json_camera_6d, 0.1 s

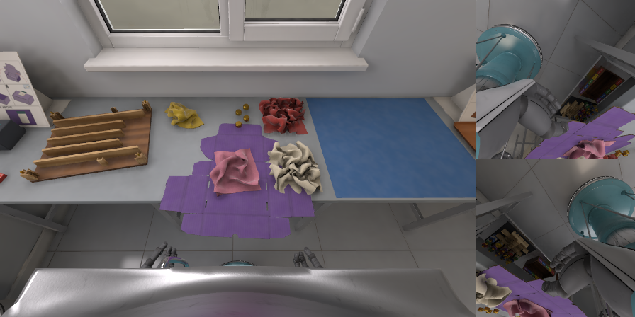R 195 287 567, -31 -75 59, -18 65 74, 31, tips 15 22 125, 21 68 125, 4 69 125. L -215 275 576, 38 -72 57, -16 -66 -73, 30, tips 15 -24 124, 21 -69 125, 4 -69 125. Base. Head 0 56. Camera 1426, 0 -56 -83
{"right": {"position": [0.195, 0.287, 0.567], "rotation": [0.935, -0.120, 0.335, -0.180, 0.650, 0.738], "gripper": 0.031, "thumb": [0.015, 0.022, 0.125], "index": [0.021, 0.068, 0.125], "middle": [0.004, 0.069, 0.125]}, "left": {"position": [-0.215, 0.275, 0.576], "rotation": [-0.910, -0.184, 0.373, -0.164, -0.665, -0.729], "gripper": 0.030, "thumb": [0.015, -0.024, 0.124], "index": [0.021, -0.069, 0.125], "middle": [0.004, -0.069, 0.125]}, "base": [0.000, 0.000, 0.000], "head": [0.000, 0.981]}

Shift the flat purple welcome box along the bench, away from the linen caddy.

{"right": {"position": [0.179, 0.294, 0.576], "rotation": [0.891, -0.367, 0.267, -0.012, 0.569, 0.822], "gripper": 0.029, "thumb": [0.015, 0.026, 0.124], "index": [0.021, 0.067, 0.125], "middle": [0.004, 0.068, 0.125]}, "left": {"position": [-0.199, 0.282, 0.585], "rotation": [-0.856, -0.419, 0.302, -0.013, -0.568, -0.823], "gripper": 0.030, "thumb": [0.015, -0.025, 0.124], "index": [0.021, -0.069, 0.125], "middle": [0.004, -0.069, 0.125]}, "base": [0.000, 0.000, 0.000], "head": [0.000, 0.980]}
